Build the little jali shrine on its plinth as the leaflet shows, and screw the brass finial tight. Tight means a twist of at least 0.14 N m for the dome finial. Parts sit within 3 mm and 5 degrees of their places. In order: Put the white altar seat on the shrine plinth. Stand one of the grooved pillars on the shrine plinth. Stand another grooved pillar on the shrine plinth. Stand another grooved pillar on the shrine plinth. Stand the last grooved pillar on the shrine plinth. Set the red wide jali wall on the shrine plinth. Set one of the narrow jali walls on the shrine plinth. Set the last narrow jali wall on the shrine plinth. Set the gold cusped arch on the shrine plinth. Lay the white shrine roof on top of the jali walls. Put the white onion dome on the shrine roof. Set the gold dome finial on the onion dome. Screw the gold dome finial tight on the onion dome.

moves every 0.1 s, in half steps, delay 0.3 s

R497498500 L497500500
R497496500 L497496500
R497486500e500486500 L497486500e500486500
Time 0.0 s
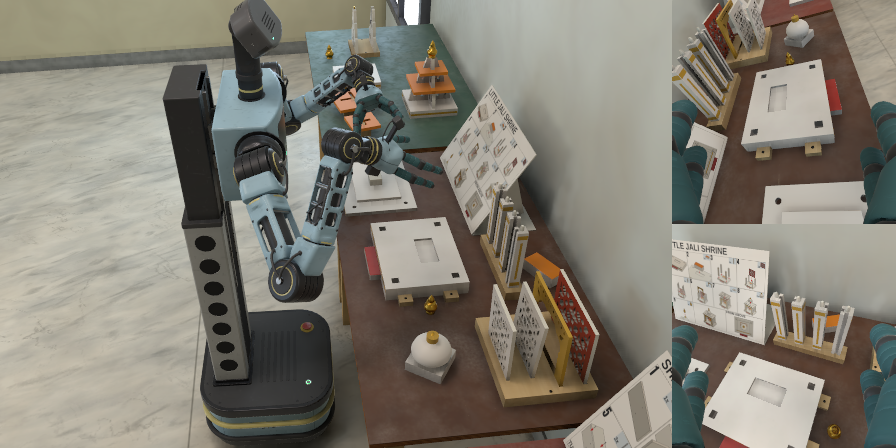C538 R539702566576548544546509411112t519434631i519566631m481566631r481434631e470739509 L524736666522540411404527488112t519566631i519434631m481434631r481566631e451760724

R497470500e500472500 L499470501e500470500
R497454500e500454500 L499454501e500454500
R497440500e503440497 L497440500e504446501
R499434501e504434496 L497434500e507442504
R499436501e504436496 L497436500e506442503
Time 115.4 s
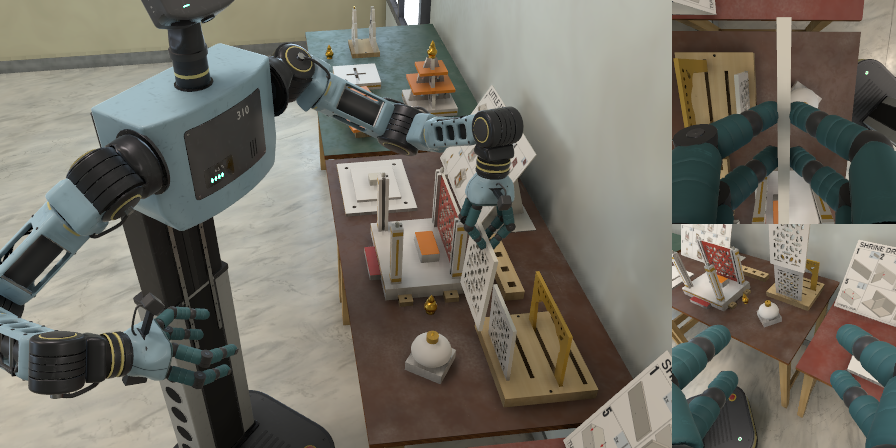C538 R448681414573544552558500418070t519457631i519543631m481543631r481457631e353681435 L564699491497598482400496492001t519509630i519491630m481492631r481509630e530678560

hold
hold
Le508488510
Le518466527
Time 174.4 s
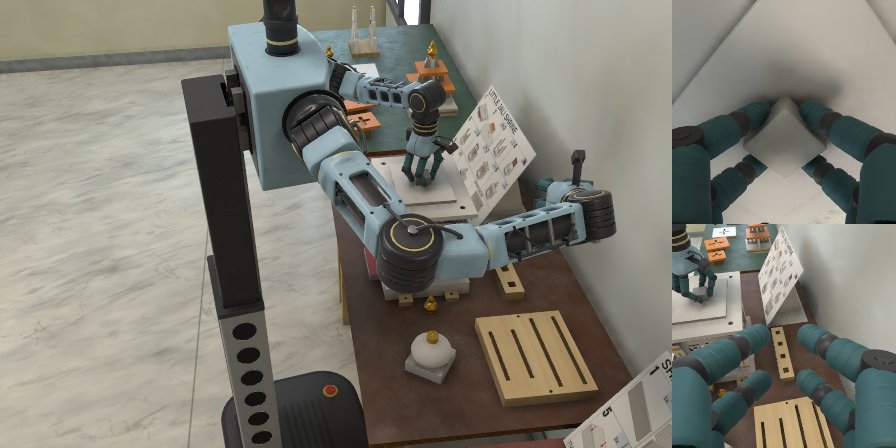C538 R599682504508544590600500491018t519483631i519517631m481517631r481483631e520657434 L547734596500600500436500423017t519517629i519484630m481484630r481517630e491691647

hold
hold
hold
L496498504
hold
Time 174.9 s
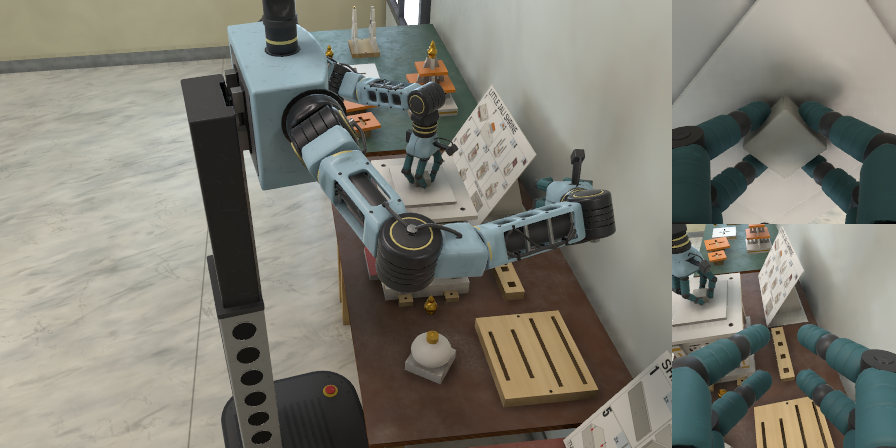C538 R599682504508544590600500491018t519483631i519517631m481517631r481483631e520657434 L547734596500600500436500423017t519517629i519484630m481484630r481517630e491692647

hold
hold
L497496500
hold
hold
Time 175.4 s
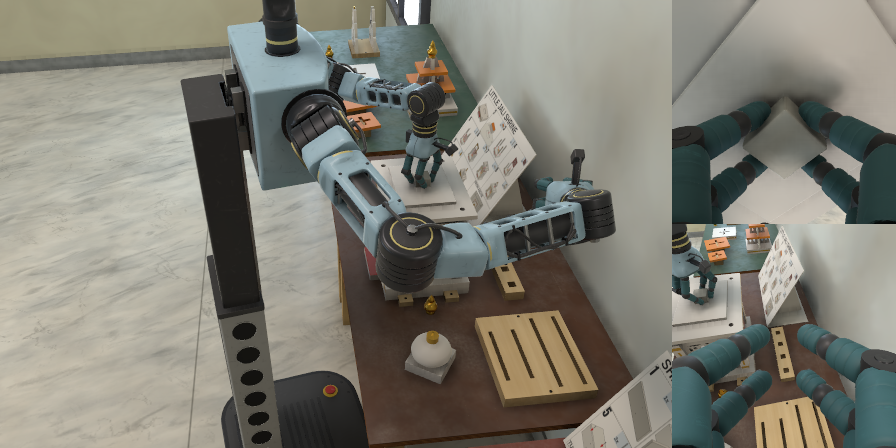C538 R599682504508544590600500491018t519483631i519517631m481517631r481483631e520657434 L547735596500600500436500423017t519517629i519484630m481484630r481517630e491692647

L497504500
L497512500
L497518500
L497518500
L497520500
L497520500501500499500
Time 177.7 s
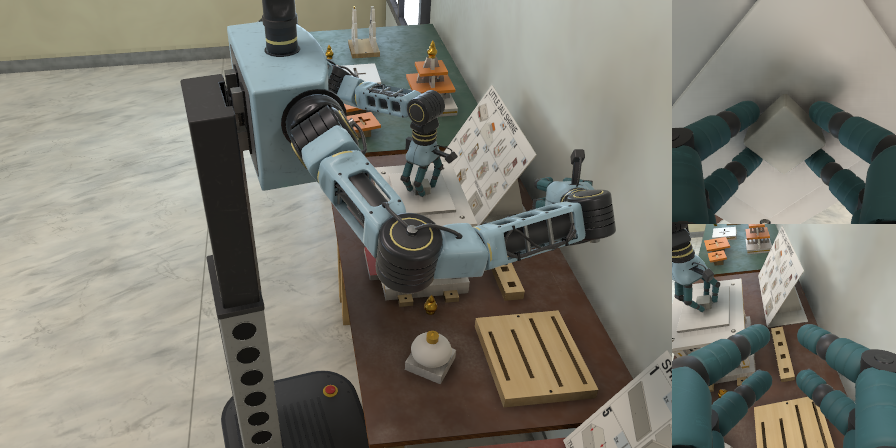C538 R599681504508544590600500491018t519483631i519517631m481517631r481483631e520657434 L547739596500600501436501423037t519527630i519473630m481474631r481526631e490693646

hold
L497474503i500501501
L499448510497502497500
L503428532490504491500
L507420558481506483500
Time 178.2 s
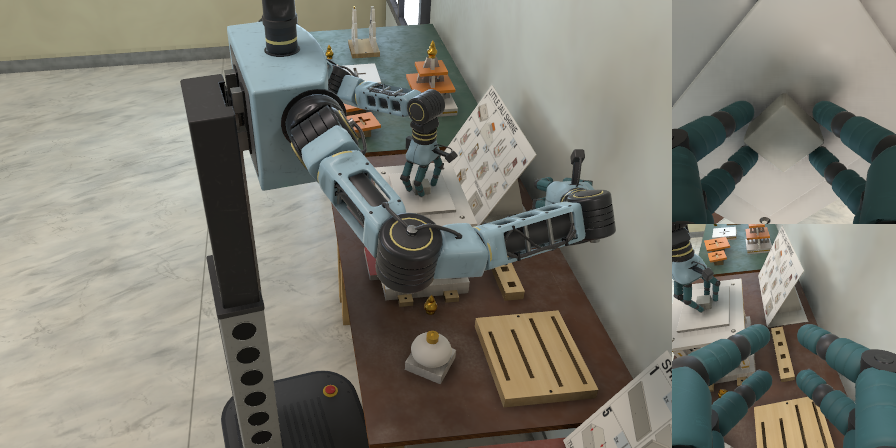C538 R599681504508544590600500491018t519483631i519517631m481517631r481483631e520657434 L547739596500600501436501423038t519527631i519472630m481473631r481527631e490693646

L510416582473510476500
L512414594469512472500
L512412600467512471500
L514412601466512469500
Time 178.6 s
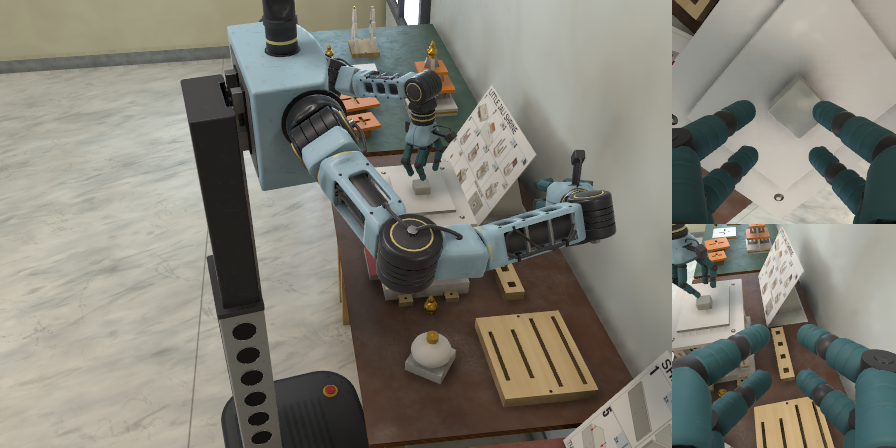C538 R599682504508544590600500491018t519483631i519517631m481517631r481483631e520657434 L549726603508599492434499425037t519527631i519473631m481473631r481527631e486688654

L514412601466512469500
L515414603466512469500
L518412602464512468500e430442542
L518412602464512468500e439450531
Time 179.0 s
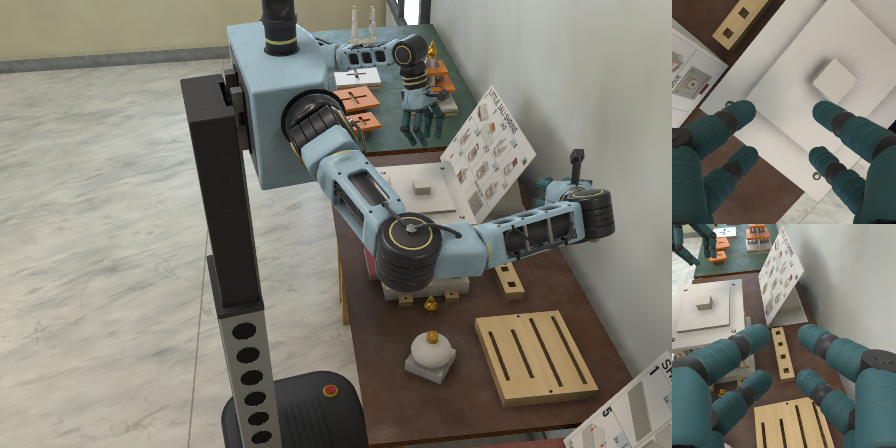C538 R598681504508544590600500491018t519483631i519517631m481517631r481483631e520657434 L551714616521594475429497430037t519527631i519473631m481473631r481527631e475682663

L517412604466512466500e454462521
L517414604466510466500
L516416601466510466500
L516420595466510469500
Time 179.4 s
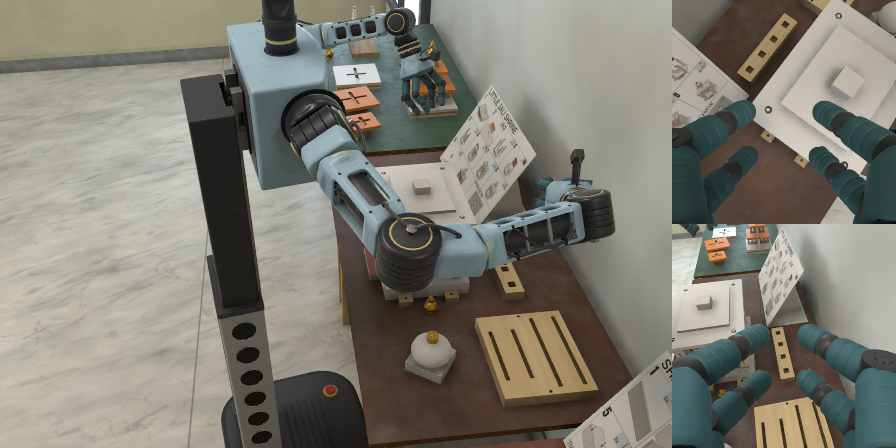C538 R599681504508544590600500491018t519483631i519517631m481517631r481483631e520657434 L554698634535581453423497436037t519527631i519473631m481473631r481527631e461672672

L514430580472510475500
L509446562478508480500
L505466539485504487500
hold
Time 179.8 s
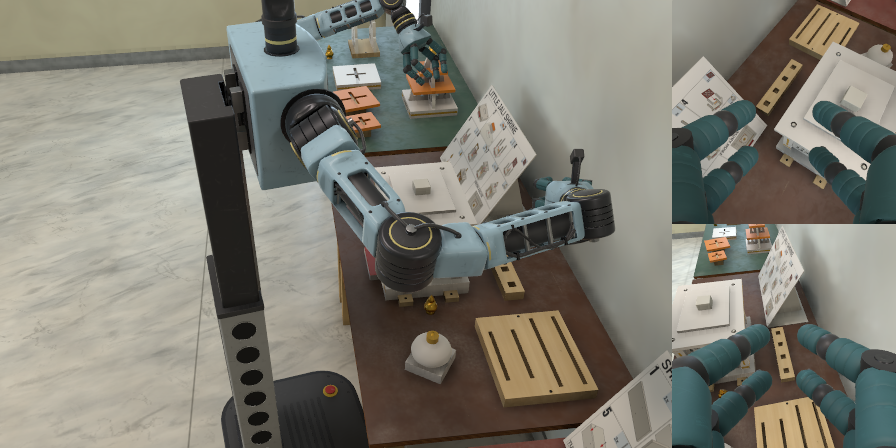C538 R598681504508544590600500491018t519483631i519517631m481517631r481483631e520657434 L557684649544564438419499441037t519527631i519473631m481473631r481527631e460671672

hold
hold
hold
hold
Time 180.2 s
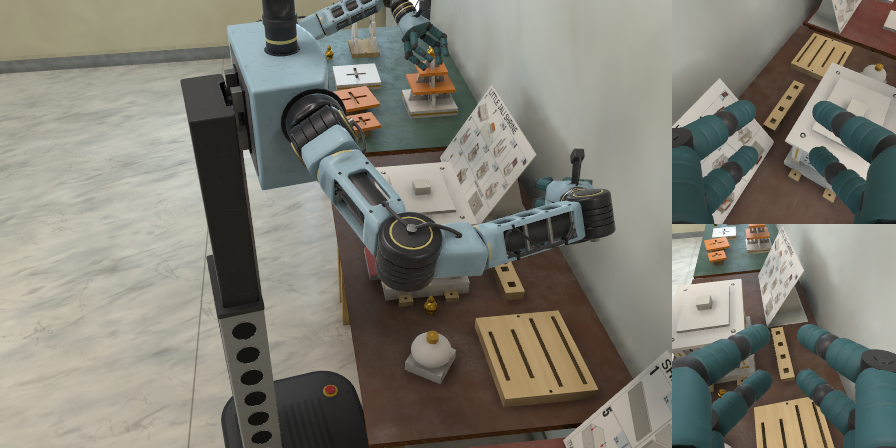C538 R599681504508544590600500491018t519483631i519517631m481517631r481483631e520657434 L558680654547557433418500443037t519527631i519473631m481473631r481527631e462672672

hold
hold
L497500497
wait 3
B499500501
B490499510
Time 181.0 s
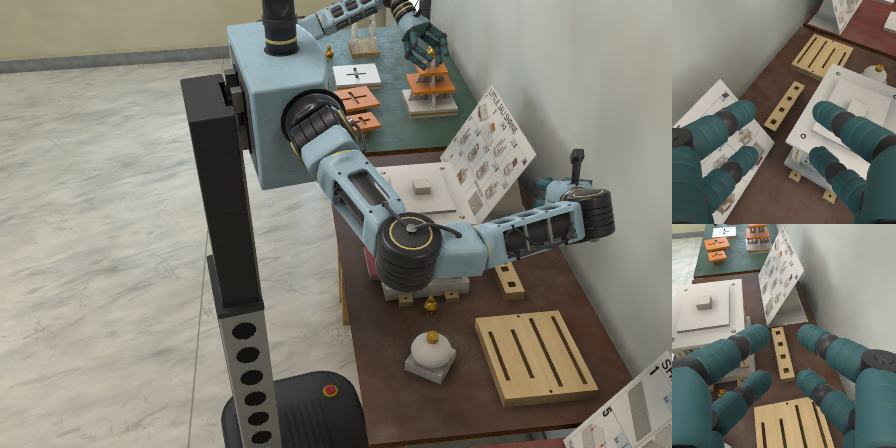C538 R599681504508544590600500491018t519483631i519517631m481517631r481483631e520657434 L558680654547557433418500443037t519527631i519473631m481473631r481527631e462672672

B475496526
B462494541
B455493548
L483494495501500499500 B456493546
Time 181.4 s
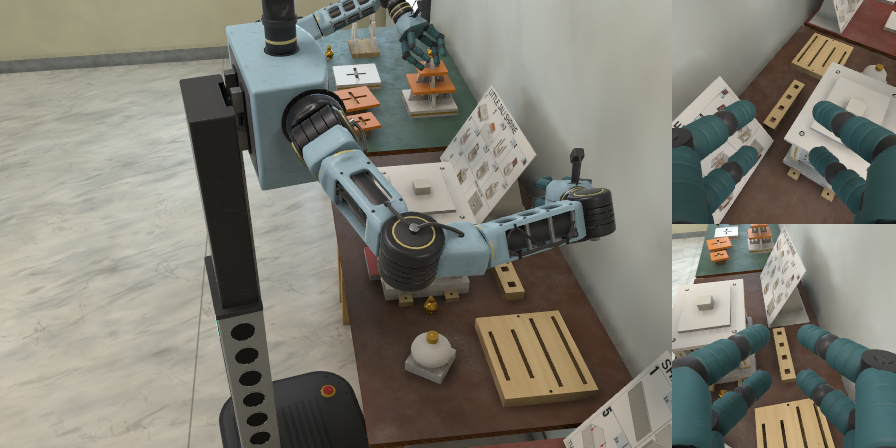C538 R598682508504544590600501495018t519483631i519517631m481517631r481483631e519657434 L552681656549558434420499440037t519527631i519473631m481473631r481527631e453672670

B465494536
B482497519
hold
L523508507
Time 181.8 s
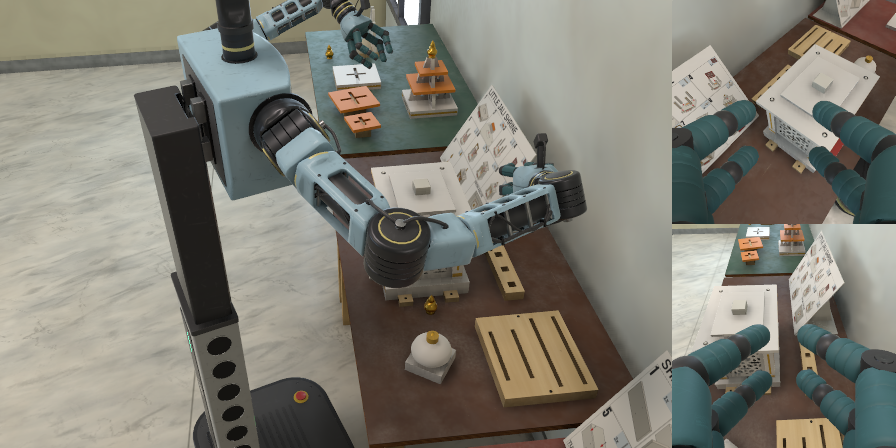C538 R580680517493544590600499508018t519483631i519517631m481517631r481483631e517657436 L516679658558557442429501430037t519527631i519473631m481473631r481527631e421672660

hold
hold
hold
hold
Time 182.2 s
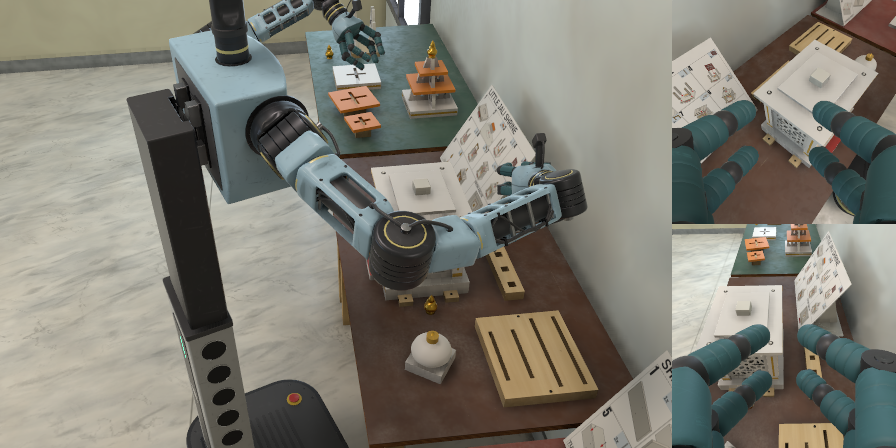C538 R585682519492544590600501509018t519483631i519517631m481517631r481483631e518657436 L519681660557558442429499429037t519527631i519473631m481473631r481527631e419672660

hold
hold
hold
hold
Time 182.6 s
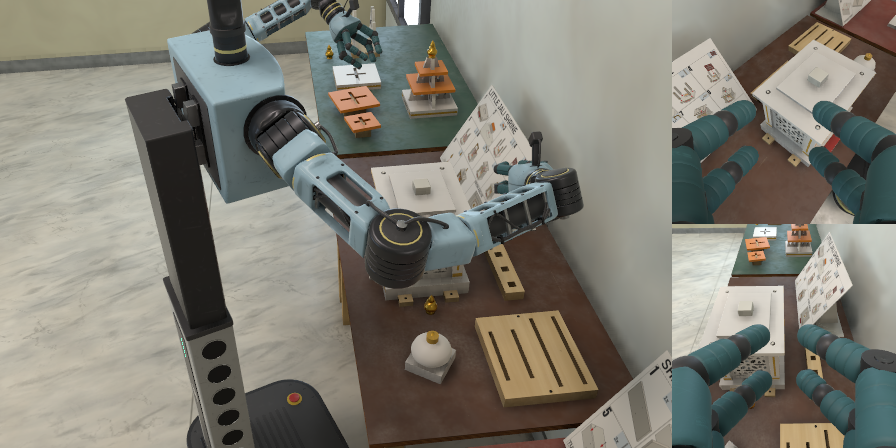C538 R581681518492544590600500509018t519483631i519517631m481517631r481483631e517657436 L516680659558558442429500429037t519527631i519473631m481473631r481527631e419672660

hold
hold
hold
hold
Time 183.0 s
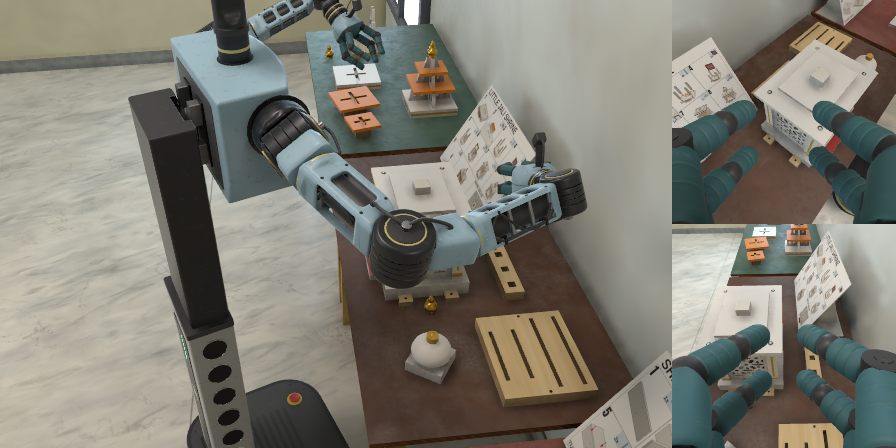C538 R583682519492544590600500509018t519483631i519517631m481517631r481483631e517657436 L517680659558558442429500429037t519527631i519473631m481473631r481527631e419672660

Re502522507
Re499538510
Re499554516
R496498499e498566523
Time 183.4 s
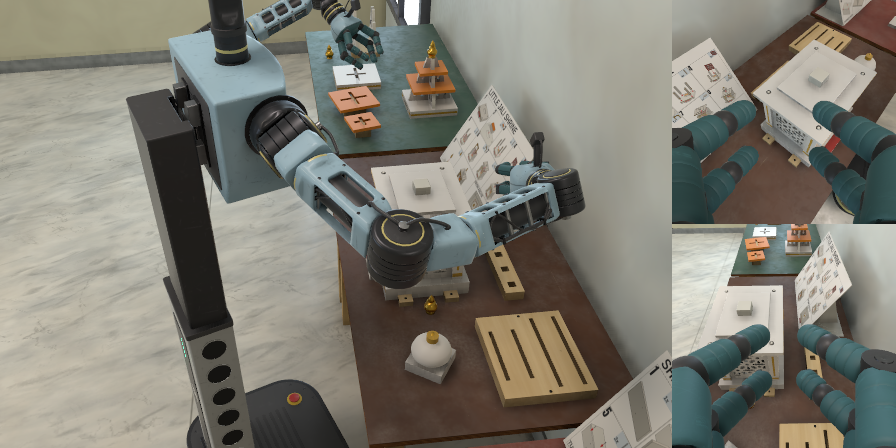C538 R582681519492544590600500509018t519483631i519517631m481517631r481483631e517658436 L517680659558558442429500429037t519527631i519473631m481473631r481527631e419672660

Re499572528
R494506497500502500500t500492500i500508499m500508499r500492500e493574532
R484530491497506500500t500480500i500520499m500520499r500480500e478562515
R471558484496510502500t500469500i500531500m500531500r500469500e457544494
